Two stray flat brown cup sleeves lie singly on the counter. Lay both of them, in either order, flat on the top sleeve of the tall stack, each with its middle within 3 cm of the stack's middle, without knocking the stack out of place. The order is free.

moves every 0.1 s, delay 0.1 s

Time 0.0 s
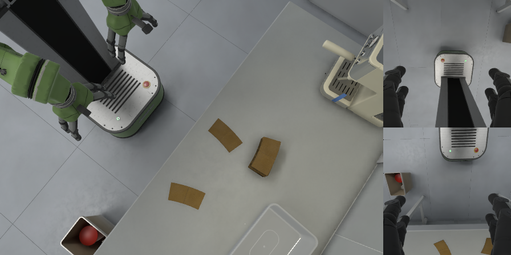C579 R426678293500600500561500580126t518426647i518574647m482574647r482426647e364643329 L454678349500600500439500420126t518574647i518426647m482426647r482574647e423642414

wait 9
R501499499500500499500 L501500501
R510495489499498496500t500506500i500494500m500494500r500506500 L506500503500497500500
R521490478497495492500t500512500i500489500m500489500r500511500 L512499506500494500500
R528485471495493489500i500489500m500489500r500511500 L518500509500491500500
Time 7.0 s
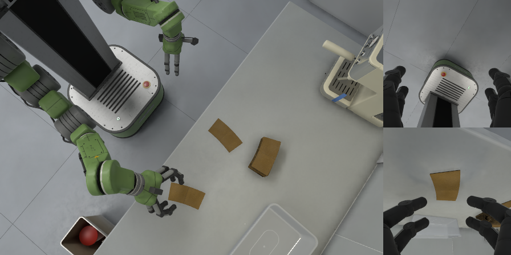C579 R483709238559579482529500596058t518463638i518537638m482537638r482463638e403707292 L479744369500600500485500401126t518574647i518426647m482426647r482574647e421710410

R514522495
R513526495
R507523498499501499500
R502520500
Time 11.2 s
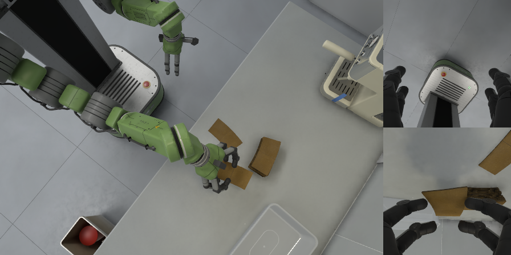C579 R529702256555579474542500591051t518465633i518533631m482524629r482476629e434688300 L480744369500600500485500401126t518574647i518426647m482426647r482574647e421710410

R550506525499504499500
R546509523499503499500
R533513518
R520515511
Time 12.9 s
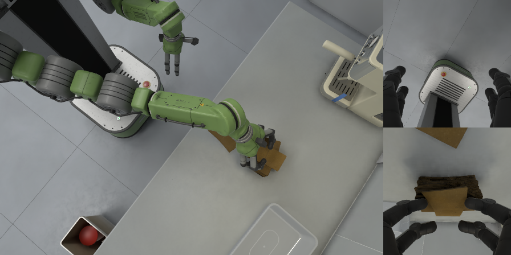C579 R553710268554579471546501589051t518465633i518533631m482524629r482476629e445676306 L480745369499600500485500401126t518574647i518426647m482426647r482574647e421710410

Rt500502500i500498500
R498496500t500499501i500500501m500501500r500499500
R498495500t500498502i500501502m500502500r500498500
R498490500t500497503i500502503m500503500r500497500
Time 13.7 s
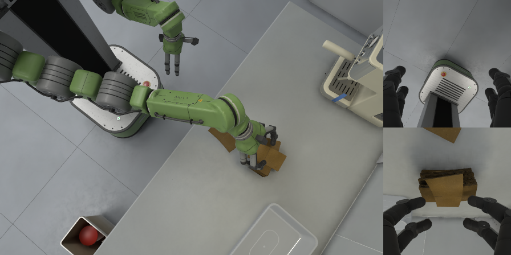C579 R549701270554578469549500587064t518460642i518540641m482537638r482463638e444676308 L480745369499600500485500401126t518574647i518426647m482426647r482574647e421710410

R460492529497512497500t500498500
R455503532497514496500t500499500
R456510532497514496500t500501499
R458517531497513496500
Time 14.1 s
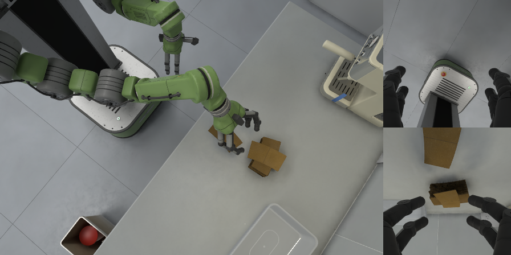C579 R532701282552573457563500577064t518460641i518540641m482539641r482461641e434695318 L480744369499600500485500401126t518574647i518426647m482426647r482574647e421709410

R461521528497512497500t500501500
R468521522497509498500
R477519516498505499500
R488512509
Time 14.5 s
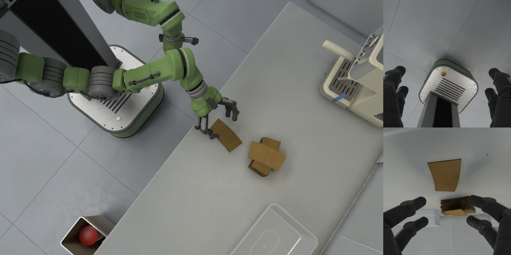C579 R519709291550569448572500569063t518461641i518540641m482539641r482461641e423708326 L480744369499600500485500401126t518574647i518426647m482426647r482574647e421709410

R495504503500501500500
hold
R499500500
Rt500501497i500498497m500498497r500502497
R501502498t500503499i500496499m500496499r500504499
R503504496501500501500t500501498i500498497m500499497r500501497
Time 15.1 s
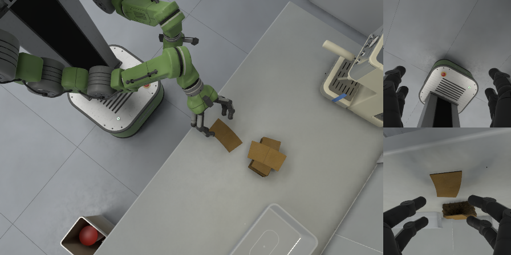C579 R518710292549569447573500569061t518462640i518538640m482538640r482462640e423709326 L480745369499600500485500401126t518574647i518426647m482426647r482574647e421710410

R504505494502501501500t500502501i500497500m500498500r500502500
R504505495502500501500t500504500i500494499m500494499r500506499
R503506495502500501500t500500501i500500499m500499500r500501500
R502506495502500501500t500499498i500502499m500502499r500498499
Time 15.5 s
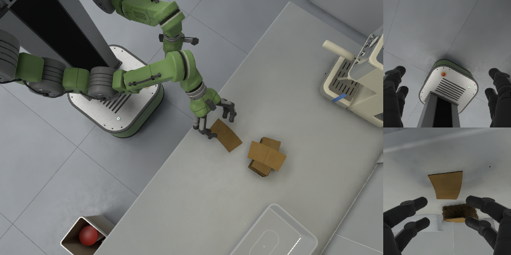C579 R520713290548572449573500568053t518465640i518534639m482534639r482466639e424708325 L480745369499600500485500401126t518574647i518426647m482426647r482574647e421710410

R502506496502500501500
R503507497501500502500
R502507497501500501500
R501508498501500501500
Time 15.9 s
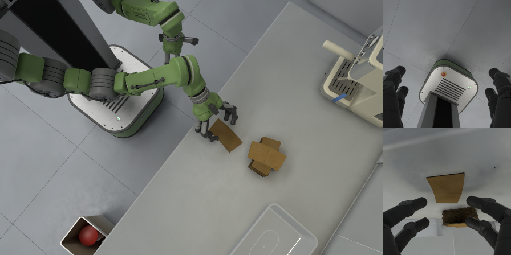C579 R521716288546574450573500568058t518463638i518537638m482537638r482463638e426708324 L480745369499600500485500401126t518574647i518426647m482426647r482574647e421710410

R500508498
R500508499
R499511499
R499513500
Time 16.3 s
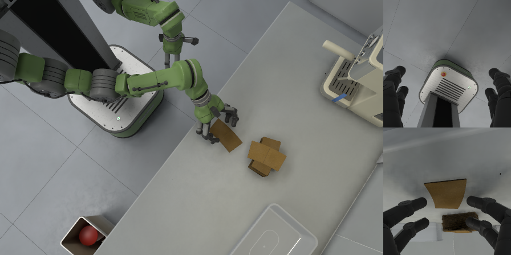C579 R522720288545574451573500568058t518463638i518537638m482537638r482463638e425709324 L480745369499600500485500401126t518574647i518426647m482426647r482574647e421710410

R499509500
hold
R499506500
Rt501500501i500501501
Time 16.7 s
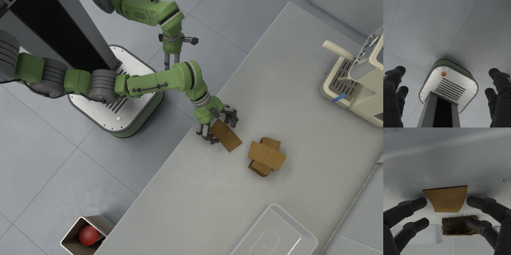C579 R522722288546574451573500568058t518463638i518537637m482537638r482463638e425710323 L479744369499600500485500401126t518574647i518426647m482426647r482574647e421710410

Rt501502498i500498496m500497496r500503496
Rt501505493i500496493m500495493r500505493
Ri500495494
Rt500504495i500495496m500495496r500505496
Ri500495499m500495499r500505499
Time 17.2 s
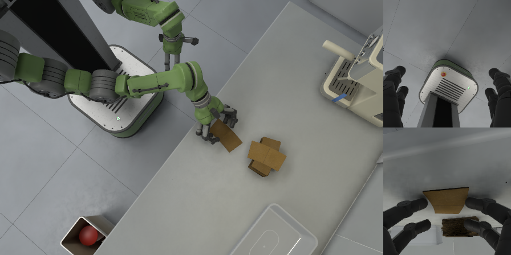C579 R522723287545574451573501568050t519466631i518533631m482532631r482468631e425710323 L480745369499600500485500401126t518574647i518426647m482426647r482574647e421710410

Rt500501505i500497500m500498500r500502500
Rt500503505i500494499m500496499r500504499
hold
R499502500t500506498i500491497m500495498r500505498
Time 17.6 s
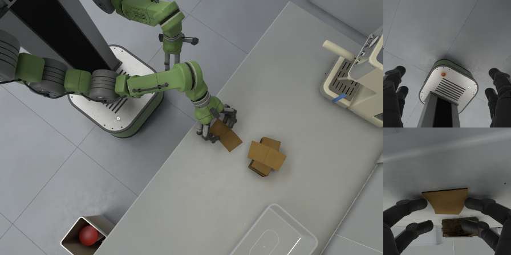C579 R522722288545574451573500568051t519465635i518532632m482528630r482472630e425710324 L479744369500600500485500401126t518574647i518426647m482426647r482574647e421710410

R500500499t500507495m500496498r500504498
R500495499r500503499
R499486500m500498500
R498478501
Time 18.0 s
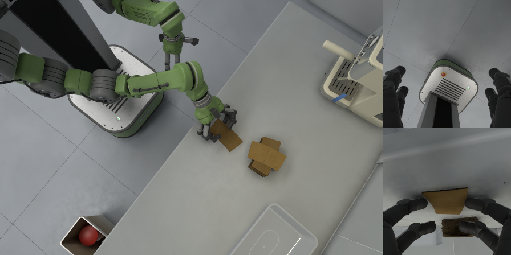C579 R522721288545575451573501568052t519465633i518533632m482524628r482476629e425709323 L480745369499600500485500401126t518574647i518426647m482426647r482574647e421710410

R498474501
R499470500
R499469499
R499470499
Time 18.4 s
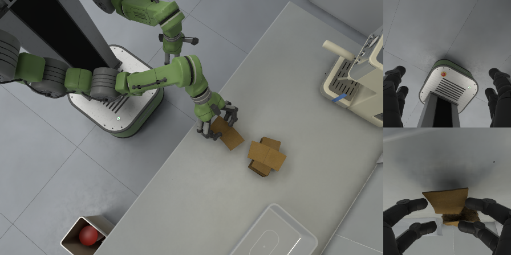C579 R522710288545574451573500568052t519465633i518533632m482523629r482476629e428703323 L480744369499600500485500401126t518574647i518426647m482426647r482574647e421710410

R499482500
R499492500
hold
hold
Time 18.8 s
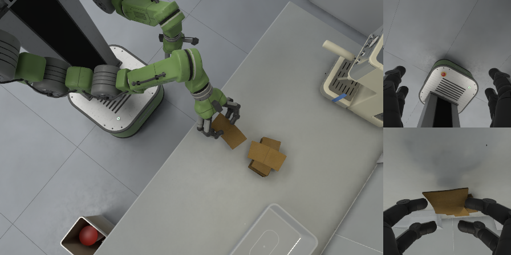C579 R522704288545574451573500568052t519465633i518533632m482523629r482476629e430700323 L480745369499600500485500401126t518574647i518426647m482426647r482574647e421710410

hold
hold
R499500500
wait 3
R509496493500497500500
R521493485501493500500
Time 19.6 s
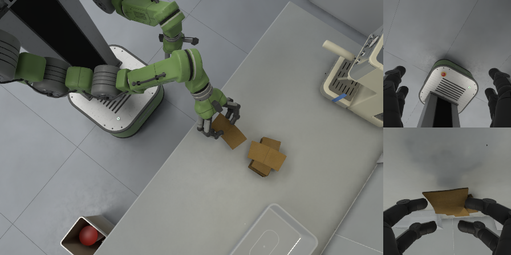C579 R524704287546574452572501569052t519465633i518533632m482523629r482476629e431699322 L480744369499600500485500401126t518574647i518426647m482426647r482574647e421710410

R530492479501489500500
R534493475501486500500
R537494474500484499500
R537497473500484498500
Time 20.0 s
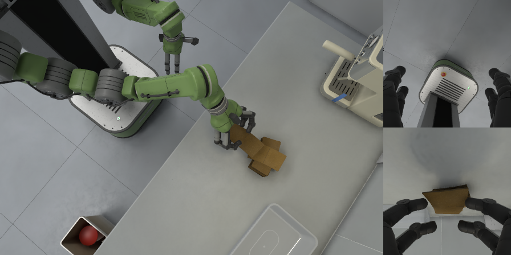C579 R538702277553575461559500581052t519465633i518533632m482523629r482476629e438690314 L480745369499600500485500401126t518574647i518426647m482426647r482574647e421710410

R534504475500486498500
R530509478499489498500
R521513485499493498500
R511514493
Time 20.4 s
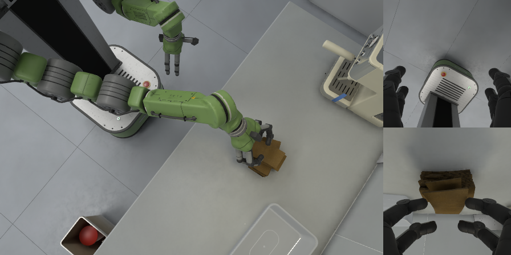C579 R552705269559575470545500589052t519465633i518533632m482523629r482476629e443681307 L480745369499600500485500401126t518574647i518426647m482426647r482574647e421710410

R503512498
R500509499
R499505500
hold
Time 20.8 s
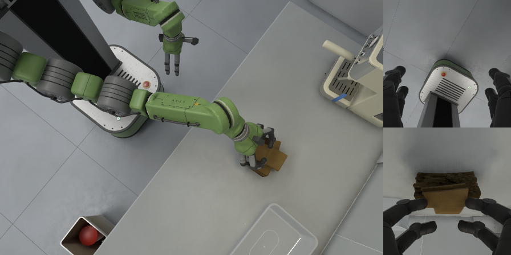C579 R553710268560574470545500589052t519465633i518533632m482523629r482476629e443683307 L480744369499600500485500401126t518574647i518426647m482426647r482574647e421710410

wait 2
R498499500
Rt500505498i500493499
R498498500t500502500i500498500
R499496500t500499501i500500501m500501500r500499500
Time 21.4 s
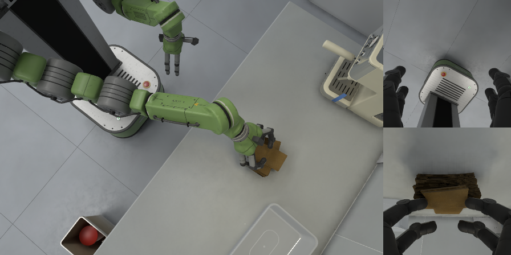C579 R553710268560574470545500589052t519465633i518533632m482523629r482476629e443683307 L480745369499600500485500401126t518574647i518426647m482426647r482574647e421710410

R499495500t500498502i500501502m500502500r500498500
R499494500t500498502i500502503m500503500r500497500
R498491500t500496506i500506508m500510506r500490507
R497486501t500491512i500510512m500517515r500484515
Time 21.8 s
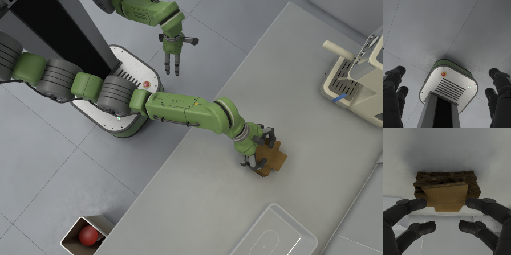C579 R553708268560574470545500589055t519463635i518535634m482525629r482474629e443682307 L480745369499600500485500401126t518574647i518426647m482426647r482574647e421710410

R493475502t500490511i500511511m500515515r500486515
R486465505t500494507i500506507m500512511r500488511
R472463509m500506505r500494505
R459468513t500499501
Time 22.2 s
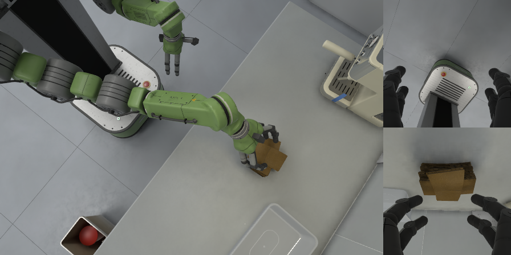C579 R549697269560574470545500589076t519454647i518547647m482543645r482457645e441681307 L480745369499600500485500401126t518574647i518426647m482426647r482574647e421710410

R452476515t500501500i500499500
R451483516t500500499
R457490514
R466494511
